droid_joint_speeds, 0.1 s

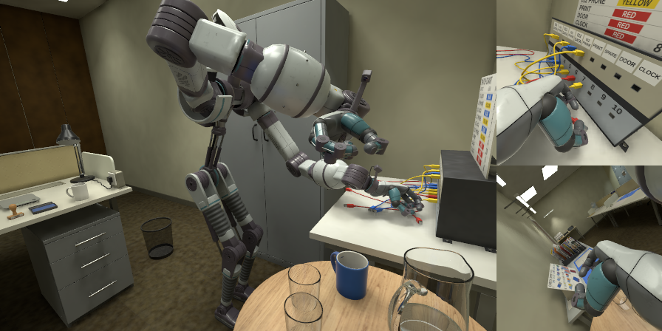R joints 139 53 -139 102 43 -109 -154, 737 -596 1157, 66 -67 -34, -71 -70 0, 7, tips 24 39 133, 26 78 135, 9 54 93. L joints 51 10 -44 85 -25 -69 128, 864 0 814, 68 -36 -64, -47 -88 0, 14, tips 24 -34 133, 26 -83 135, 9 -54 93. Torso joints 493. Base. Camera 781 -1032 1251, -51 82 -24, 86 51 -7

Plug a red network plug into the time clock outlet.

[0.00, 0.00, 0.00, 0.00, 0.00, 0.00, 0.00, 0.94, 0.000, 0.000, 0.000, 0.000, 0.000, 0.000, 0.000, 0.000, 0.000, -0.02, -0.02, 0.01, -0.11, -0.05, 0.10, 0.05, 0.88, 0.000, 0.000, 0.000, 0.000, 0.000, 0.000, 0.000, 0.000, 0.000, 0.000, 0.000, 0.000, 0.00]
